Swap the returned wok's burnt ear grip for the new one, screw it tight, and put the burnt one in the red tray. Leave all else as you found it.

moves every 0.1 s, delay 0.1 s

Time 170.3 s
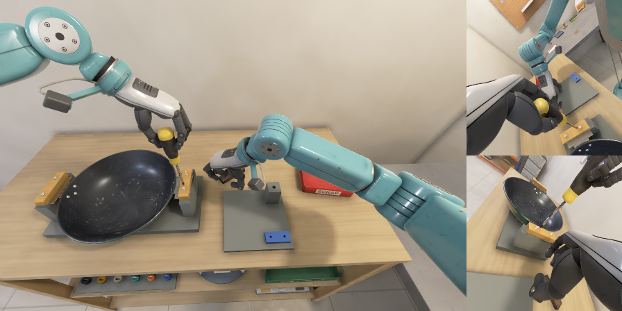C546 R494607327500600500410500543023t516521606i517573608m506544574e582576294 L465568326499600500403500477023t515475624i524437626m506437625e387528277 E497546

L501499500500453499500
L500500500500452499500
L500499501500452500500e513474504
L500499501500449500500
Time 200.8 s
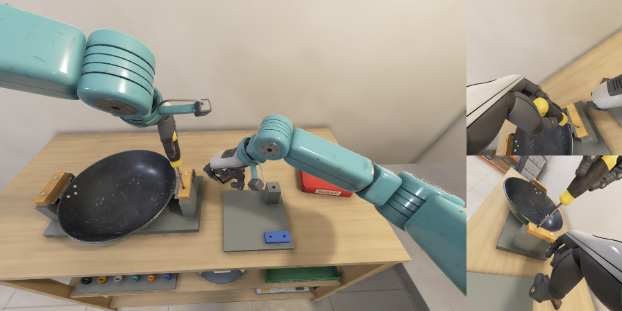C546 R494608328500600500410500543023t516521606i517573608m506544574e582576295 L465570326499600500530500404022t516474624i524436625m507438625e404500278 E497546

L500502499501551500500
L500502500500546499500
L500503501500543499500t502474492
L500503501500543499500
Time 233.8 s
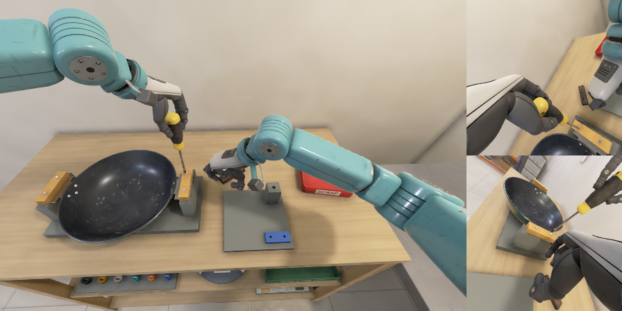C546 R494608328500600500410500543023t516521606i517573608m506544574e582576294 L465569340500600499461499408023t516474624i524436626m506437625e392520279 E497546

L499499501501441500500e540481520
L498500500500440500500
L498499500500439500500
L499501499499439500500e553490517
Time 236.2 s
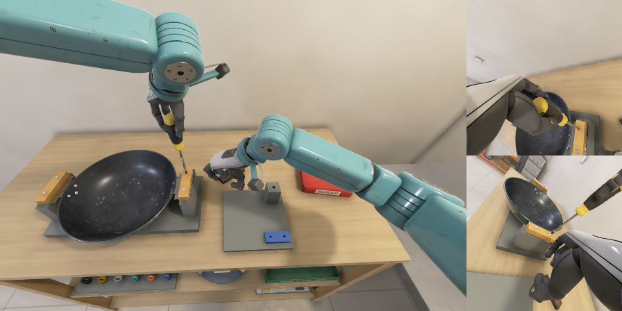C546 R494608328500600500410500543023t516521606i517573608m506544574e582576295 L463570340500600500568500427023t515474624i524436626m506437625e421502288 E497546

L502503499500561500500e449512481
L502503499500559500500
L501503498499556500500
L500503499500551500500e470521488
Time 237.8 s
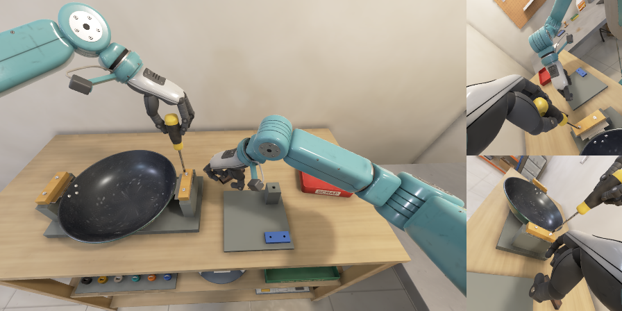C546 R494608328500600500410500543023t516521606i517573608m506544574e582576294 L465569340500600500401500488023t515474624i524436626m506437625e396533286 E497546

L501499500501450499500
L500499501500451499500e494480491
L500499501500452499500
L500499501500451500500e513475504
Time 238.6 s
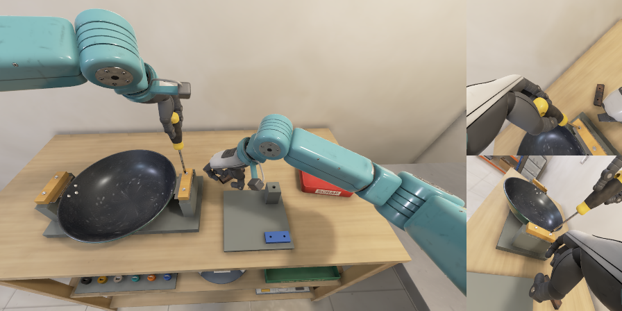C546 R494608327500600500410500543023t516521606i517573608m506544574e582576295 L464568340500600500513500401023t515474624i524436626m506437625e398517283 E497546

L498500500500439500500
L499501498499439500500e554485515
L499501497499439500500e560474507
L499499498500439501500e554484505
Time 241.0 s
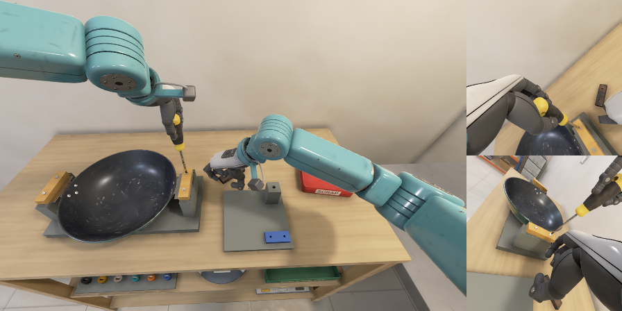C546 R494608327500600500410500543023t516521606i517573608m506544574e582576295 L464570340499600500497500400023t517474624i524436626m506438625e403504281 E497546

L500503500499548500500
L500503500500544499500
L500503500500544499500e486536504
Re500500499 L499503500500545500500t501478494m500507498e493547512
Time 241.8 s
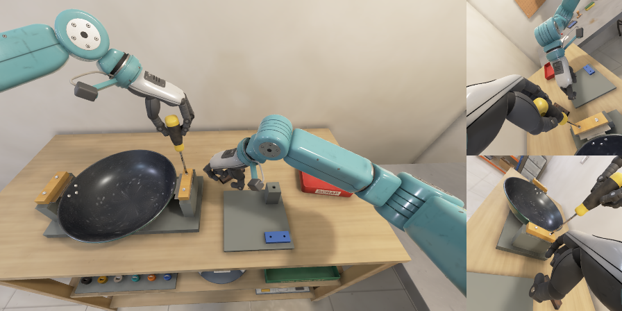C546 R494608328500600500410500543023t516521606i517573608m506544574e582577294 L465570340500600500401500484023t516474625i524436626m506437626e394530284 E497546

L500496500500515500500t502480494m500506497
L499496500500484500500
L499497500500459500500t501481495
L499498500500449500500
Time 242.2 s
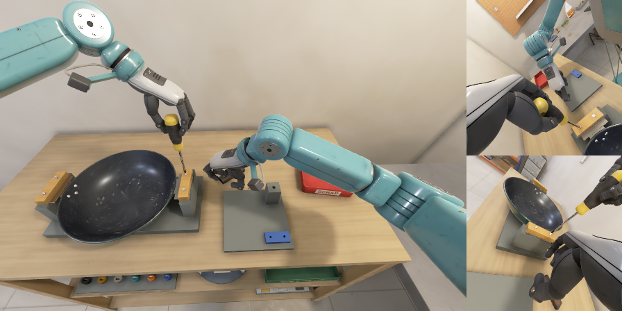C546 R494608327500600500410500543023t516521606i517573608m506544574e582576294 L465569339500600500400500498023t516474625i524436626m507437625e398532287 E497546

L500498500500449500500t502479494m499507498e481480481
L501499501500451499500
L501500501500452499500
L500499501500452499500e508476500
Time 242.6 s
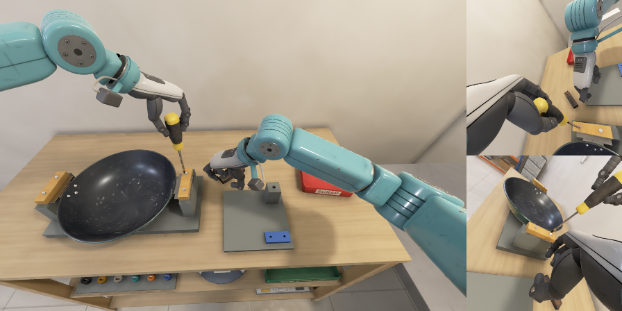C546 R494608327500600500410500543023t516521606i517573608m506544574e582576294 L464569340499600500432500426023t516474625i524436626m506437626e390525279 E497546

L499499501500449500500
L499499501500445500500t502480494m500507497e527476513
L499501501500442499500
L499500501501440500500e544483521
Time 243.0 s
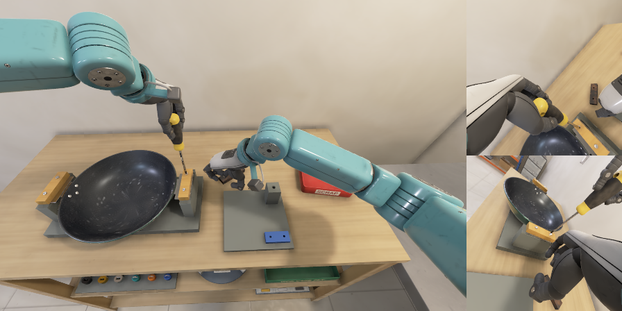C546 R494608328500600500410500543023t516521606i517573608m506544574e582576294 L464569340500600499501499400023t516474625i524436626m506437626e396516282 E497546

L499499500500440500500
L499499499500439501500e551493520
L499501498499439501500e556485513
L499501498499439501500e555485508
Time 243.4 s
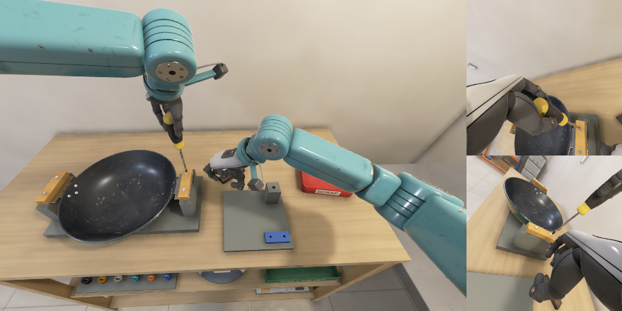C546 R494608328500600500410500543023t516521606i517573608m506544574e582576294 L463569340500600500577500436023t516474625i524436626m506437626e415511290 E497546

L499499498500439500500e550494507
L500499497500440500500e542505507
L500499498500453500500e532506505
L500500499500477500500
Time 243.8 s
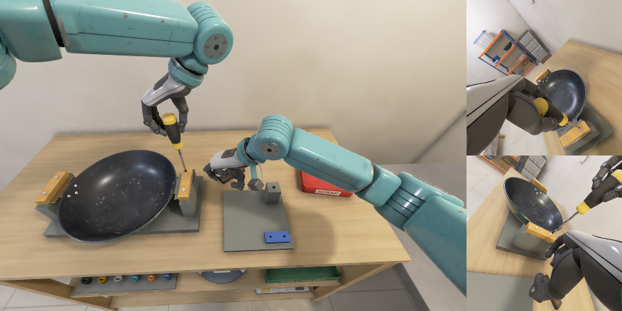C546 R494608328500600500410500543023t516521606i517573608m506544574e582576294 L463569339500600500599500517023t516474625i524436626m506437626e436508294 E497546

hold
L500500499500500500500
hold
hold
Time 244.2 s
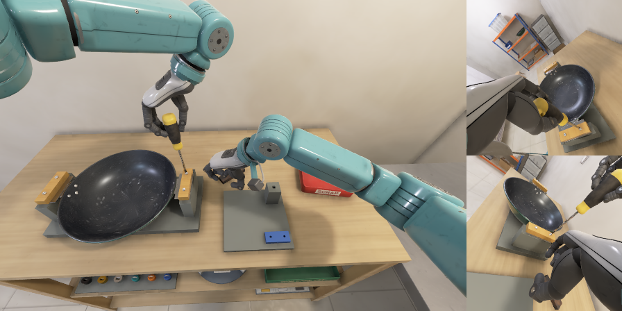C546 R494608327500600500410500543023t516521606i517573608m506544574e582576294 L463569339500600500596500528023t516474625i524436626m506437626e440509294 E497546

hold
L500501499
L501504499500501500500
L500507500500505500500
L500505501500525500500
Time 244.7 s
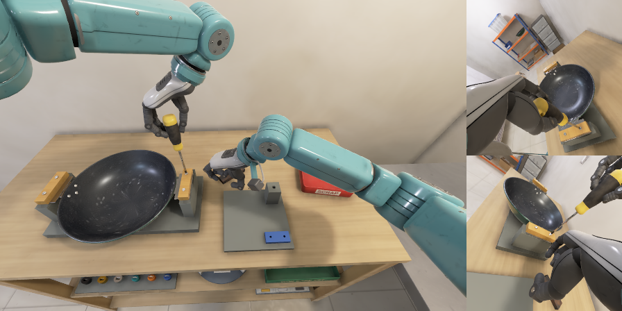C546 R494608327500600500410500543023t516521606i517573608m506544574e582576294 L463569338500600500596500527023t516474625i524436626m506437626e439509294 E497546

L499504502500546500500e475484491
L500504502500558500500t503478494e467482488
L500503502499561500500m500508497e459486486
L501503501499562500500i497514495
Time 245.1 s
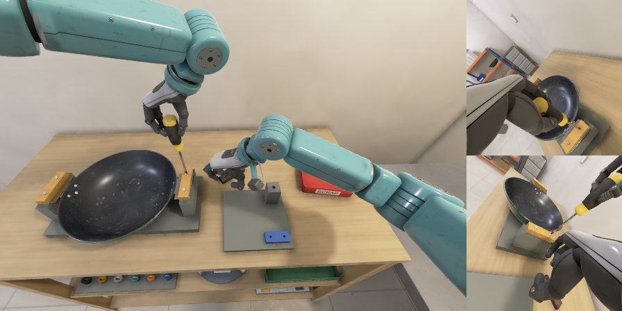C546 R494608328500600500410500543023t516521606i517573608m506544574e582576294 L463570339500600501596500474023t515474624i524436626m506437625e431504291 E497546

L501503501500562500500e449499483
L502503501500562500500
L502503500499561500500e448513481
L501503500499559500500
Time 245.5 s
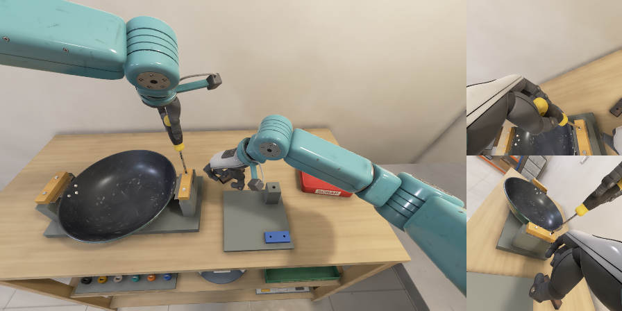C546 R494608328500600500410500543023t516521606i517573608m506544574e582577294 L464570340500600500541500409023t516474625i523436625m507437625e411503284 E497546

L501503499500556500500e462519484
L501503499500552499500
L501503500500547499500
L500503500500545499500
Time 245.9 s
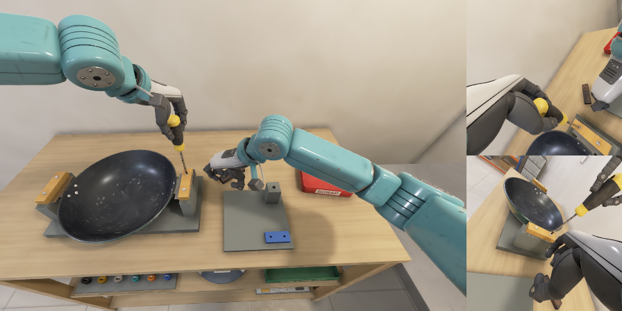C546 R494608328500600500410500543023t516521606i517573608m506544574e582576294 L464570340499600500471500404023t516474625i523436625m507438625e395510278 E497546

L500503500500545500500e492537508
L500503500500547500500e499547514
L499503500500550500500e510549520
L499503499500555500500
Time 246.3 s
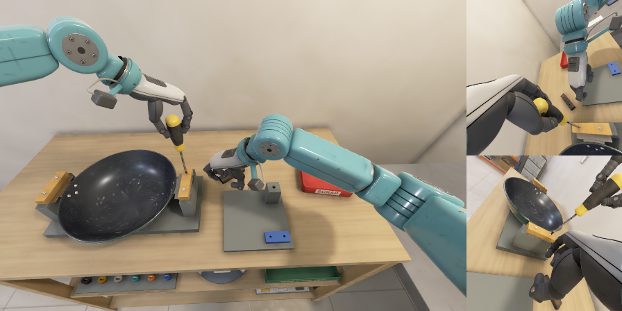C546 R494608328500600500410500543023t516521606i517573608m506544574e582576294 L465570340499600500414500449023t516474625i523436625m507438625e391524280 E497546

L500502499499549499500
L501498499t502477493i499513496
L500495499500497500500
L499495500501469501500
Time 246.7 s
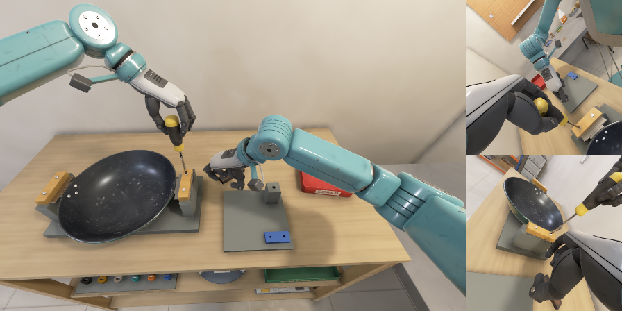C546 R494608327500600500410500543023t516521606i517573608m506544574e582576294 L465570339500600499400500507023t516474625i523436625m507438625e400534288 E497546

L499498501500452501500
L500500500500449499500t502478493
L500499500500450499500e486481485
L500499500500451499500t502479494i497512496m499507497
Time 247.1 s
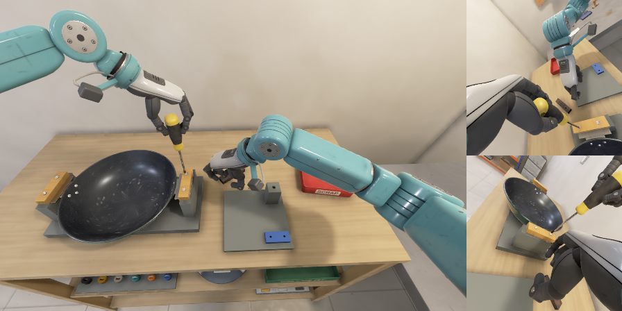C546 R494608328500600500410500543023t516521606i517573608m506544574e582576294 L465569340499600500412499453023t516474625i524436626m507437625e391530281 E497546

L500499501500452499500e505476498
L500499501500451499500
L499499501500447500500e523476511
L499500501500443500500t502478493
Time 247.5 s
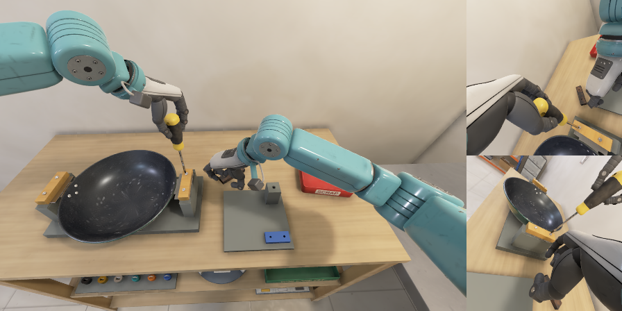C546 R494608328500600500410500543023t516521606i517573608m506544574e582576294 L464569340500600500463500407023t516474624i523436626m506437625e392521280 E497546

L499499501500441500500
L498499501500440500500e547486522
L498500500500439500500
L499501498500439501500e555484515
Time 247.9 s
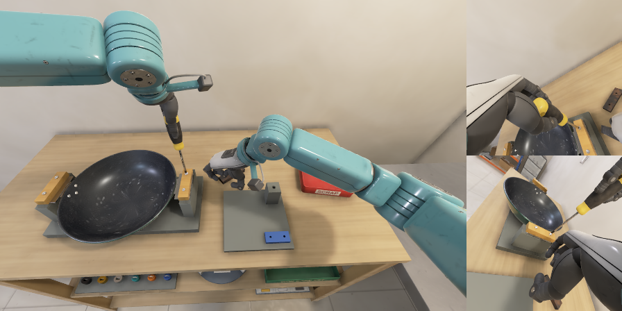C546 R494608327500600500410500543023t516521606i517573608m506544574e582576294 L464569340501600500534499406023t516474624i523436626m506437625e407513288 E497546

L500501497499439501500t502477493i499514496m500508497e559475507
L500498498500439501500e555484505
L500498498500440500500e545501507
L500501497500446500500e538506506
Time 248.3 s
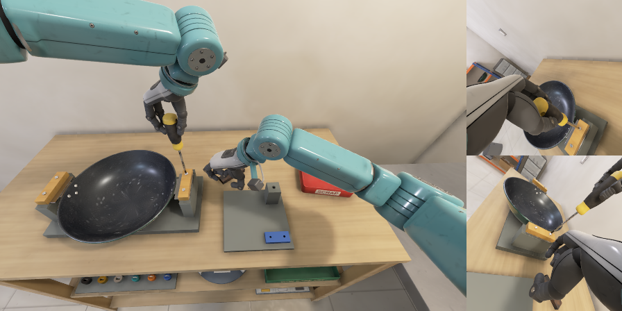C546 R494608328500600500410500543023t516521606i517573608m506544574e582576294 L463569339500600500597500477023t516474624i524436626m506437625e430507292 E497546

L500500499500467500500t502479494i497513496
L500499499500488500500
hold
L500500500t502480494i498512496m500507497
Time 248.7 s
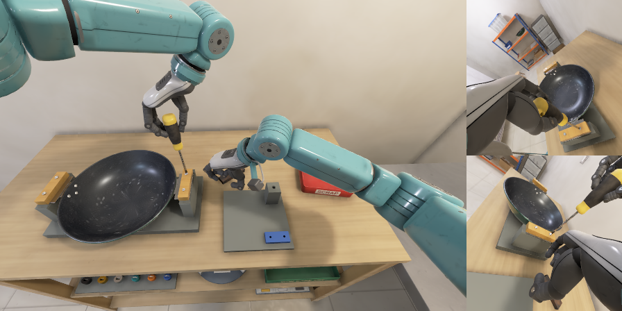C546 R494608328500600500410500543023t516521606i517573608m506544574e582576294 L463569339500600500596500528023t515474624i524436626m506437625e440509294 E497546

hold
hold
L499500501
L499503501
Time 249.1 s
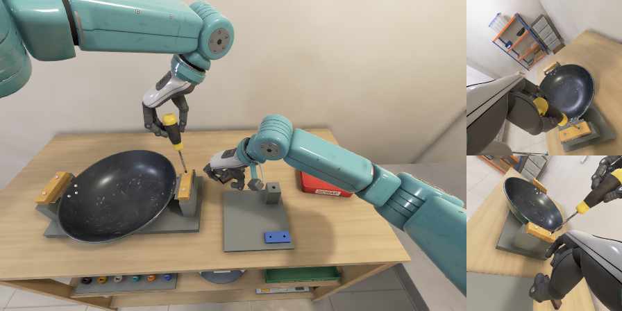C546 R494608328500600500410500543023t516521606i517573608m506544574e582576294 L463569339500600500596500528023t515474624i523436626m507437625e440509294 E497546

L499507501500501500500
L500507501500516500500t502479494i499513496m499508497e494494497
L500504502500539500500e482484492
L501504502500555500500t503477493i498514496m499509497e470481488
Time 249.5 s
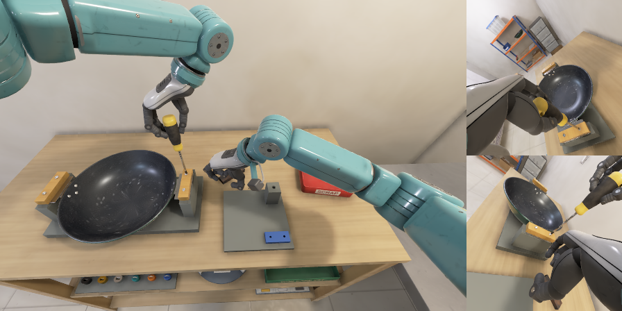C546 R494608328500600500410500543023t516521606i517573608m506544574e582577294 L463570339500600500598500520023t515474624i524436626m506437625e439508294 E497546

L501503502500560500500e462484487
L502503501500562500500
L502503500499562500500e451495484
L502503500499562500500t502478493m500508497
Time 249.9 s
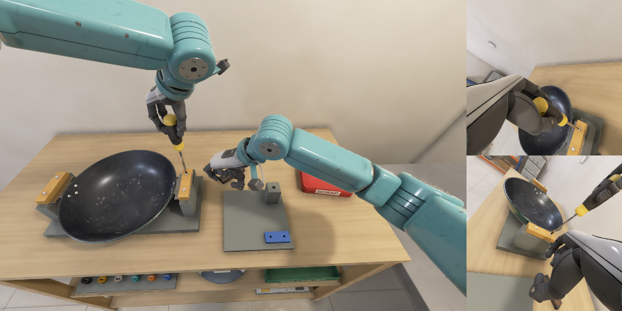C546 R494608328500600500410500543023t516521606i517573608m506544574e582576294 L463570340500600500587500451023t515474624i524436626m506437625e424501288 E497546

L502503500500562500500e447509481
L502503499500560500500t502479494i498513496
L501503498500557500500
L501503499499553499500e466521487
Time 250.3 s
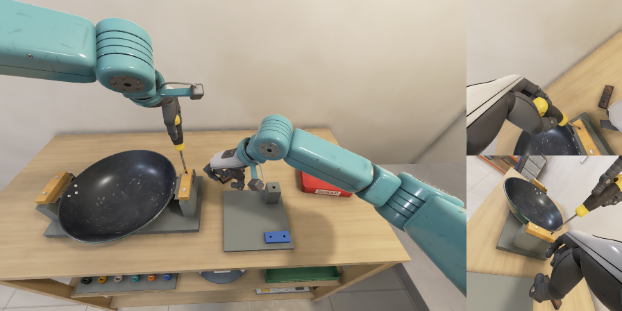C546 R494608328500600500410500543023t516521606i517573608m506544574e582577294 L464570340499600500507500400023t515474624i524436626m506437625e404504281 E497546

L500503499499548499500
L500503500500544500500
L500503500500544500500e487534504
Re501500500 L500503500500546500500e493548512
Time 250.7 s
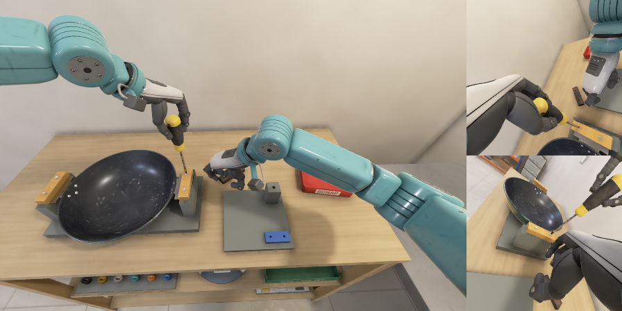C546 R494608328500600500410500543023t516521606i517573608m506544574e582577294 L465570340500600500447500415023t515474624i524436626m506437625e393513277 E497546

L499503499500547500500e502553517
L498503499499551500500
L499503499499555500500t502480495m500507498
L500500499500540499500
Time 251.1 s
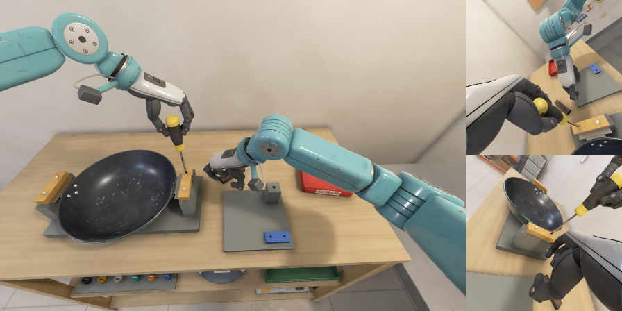C546 R494608327500600500410500543023t516521606i517573608m506544574e582576295 L465570339499600500403499474023t515474624i524436626m506437625e394530283 E497546

L500496500500514499500
L499496500500484501500
L499496501500460501500t502482495i498511497
L500498500500449500500t502483495m500506497
